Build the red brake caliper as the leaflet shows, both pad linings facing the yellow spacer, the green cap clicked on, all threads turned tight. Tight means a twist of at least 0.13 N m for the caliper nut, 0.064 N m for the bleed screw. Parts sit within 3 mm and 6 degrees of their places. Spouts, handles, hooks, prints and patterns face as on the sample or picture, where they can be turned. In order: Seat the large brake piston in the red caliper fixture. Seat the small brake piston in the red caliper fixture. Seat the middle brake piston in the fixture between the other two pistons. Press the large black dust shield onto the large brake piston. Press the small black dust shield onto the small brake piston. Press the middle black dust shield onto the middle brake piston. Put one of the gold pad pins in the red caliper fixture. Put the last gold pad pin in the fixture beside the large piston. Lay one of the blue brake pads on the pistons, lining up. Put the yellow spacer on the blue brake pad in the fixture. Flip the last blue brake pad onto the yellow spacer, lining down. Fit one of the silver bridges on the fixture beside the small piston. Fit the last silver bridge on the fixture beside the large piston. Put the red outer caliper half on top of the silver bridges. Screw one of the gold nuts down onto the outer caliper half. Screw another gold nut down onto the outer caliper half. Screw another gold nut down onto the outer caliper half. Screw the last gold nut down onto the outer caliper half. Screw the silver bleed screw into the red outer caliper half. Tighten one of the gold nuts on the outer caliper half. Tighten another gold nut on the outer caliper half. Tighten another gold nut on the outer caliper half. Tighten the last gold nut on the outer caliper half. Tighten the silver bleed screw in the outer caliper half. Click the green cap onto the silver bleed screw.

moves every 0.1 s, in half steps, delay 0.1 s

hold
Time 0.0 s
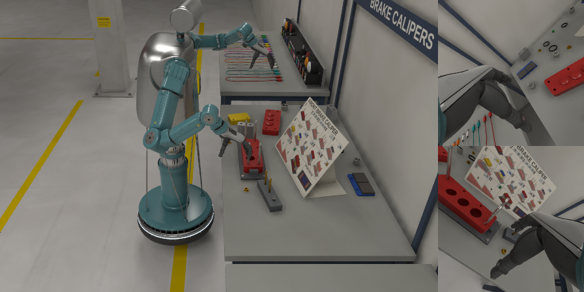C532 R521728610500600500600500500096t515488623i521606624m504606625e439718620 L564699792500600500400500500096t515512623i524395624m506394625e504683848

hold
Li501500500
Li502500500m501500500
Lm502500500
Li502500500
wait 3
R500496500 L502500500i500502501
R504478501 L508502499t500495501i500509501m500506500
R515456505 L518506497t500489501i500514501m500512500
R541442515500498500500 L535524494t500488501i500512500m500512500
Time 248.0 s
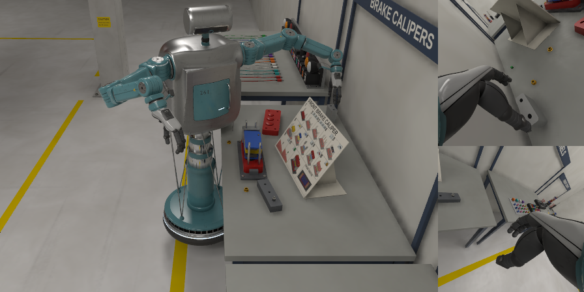C532 R464684557500600500563500422059t515510625i524584625m506584625e399664621 L662730757499600500492500600096t515511623i524395625m506395625e597661795

hold
hold
hold
L500500500
L500504500
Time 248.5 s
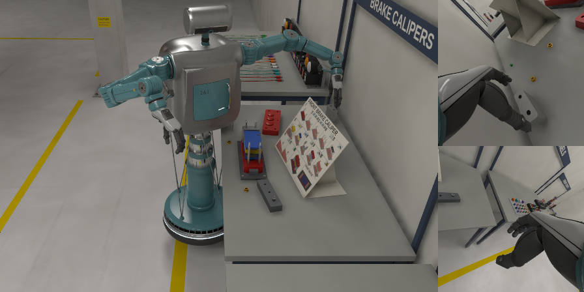C532 R463684557500600500563500422059t515510625i524584625m506584625e399664621 L663733758500600500492500600096t515511623i524395625m506395625e599662794

L502520501500498500500
L502538501
L502548501
L502546501500498500500
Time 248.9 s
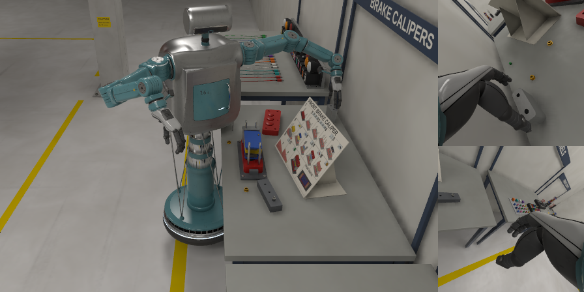C532 R463684557500600500563500422059t515510625i524584625m506584625e399664621 L663738758500600500491500600096t515511623i524395625m506395625e600664792

L501544503
L501538503
L500522500
hold
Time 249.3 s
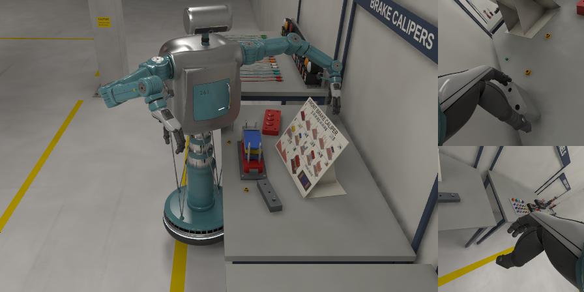C532 R463684557500600500563500422059t515510625i524584625m506584625e399664621 L663747758500600500490500600096t515511623i524395625m506395625e602666788

hold
L500500500
hold
L500502500t500490501i500505501m500505500
L500502500
L500502500t500491501i500505500m500505500
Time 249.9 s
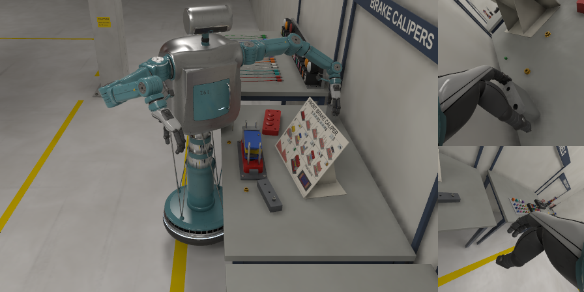C532 R463684557500600500563500422059t515510625i524584625m506584625e399664621 L663747758500600500490500600094t515507624i523398625m506397625e602666788

Lt500493500i500504500m500505500
Lt500499500i500504500m500505500
Li500505500m500505500
Lm500505500
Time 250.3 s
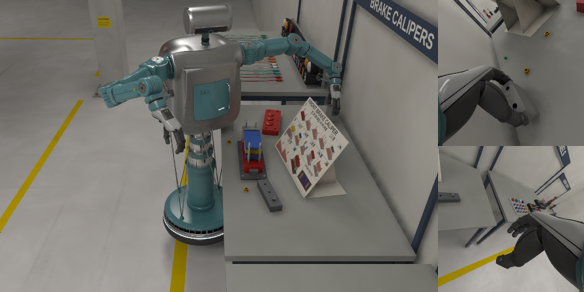C532 R463684557500600500563500422059t515510625i524584625m506584625e399664621 L663747758500600500490500600083t515501624i523404626m506403625e603666788

Li500499500m500505500
Lt500497501i501500500m500501500
Lt500485501i500506501m500504500
Lt501474500i500512501m500510500
Lt501466498i499516501m500515499
Lm500516499
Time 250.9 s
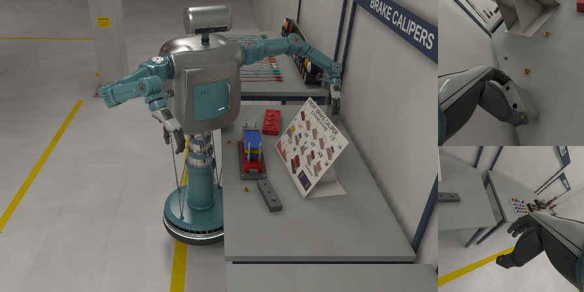C532 R463684557500600500563500422059t515510625i524584625m506584625e399664621 L663747758500600500490500600078t515499624i524406626m506406625e603666788

Li499516501
Lt502469498
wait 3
L498502499
hold
hold
L500492500
L498482499
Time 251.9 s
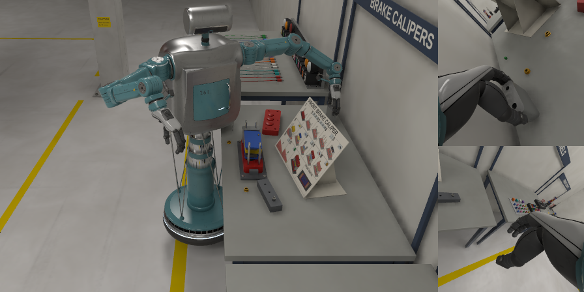C532 R464684557500600500563500422059t515510625i524584625m506584625e399664621 L663747758500600500491500600078t515499625i524406626m507406625e602666788

L496470494
L490462486
L481454470500494500500
L472454454500488500500
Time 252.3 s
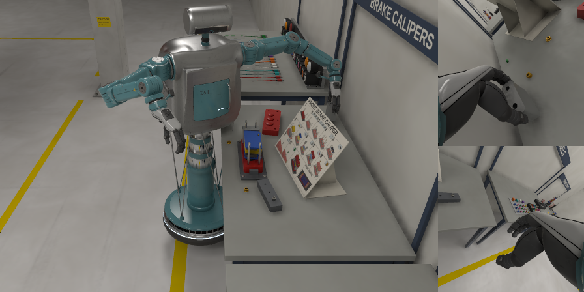C532 R464684557500600500563500422059t515510625i524584625m506584625e399664621 L661741755500600500489500599078t515499625i524406626m507406625e599663793

L457454436498482499500
L447456422498480499500
L442458412498478499500
L442460412499476502500
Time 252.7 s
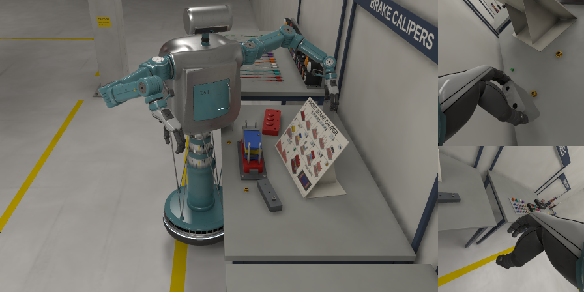C532 R464684557500600500563500422059t515510625i524584625m506584625e399664621 L651732740501600500475500597078t515499625i524406626m507406625e593656799

L446462419499478502500
L452466430497482501500
L464474445497488501500
L473480461
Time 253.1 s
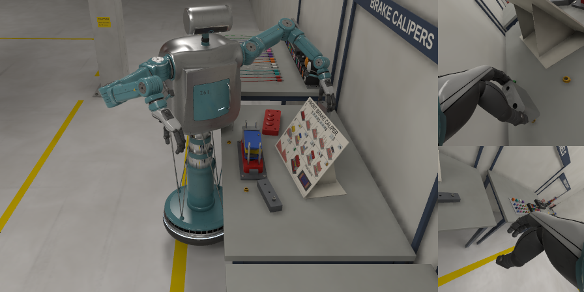C532 R464684557500600500563500422059t515510625i524584625m506584625e399664621 L642726726500600500464500593078t515499625i524406626m507406625e593648798

L486488478
L494494494498498499500
L500496500
hold
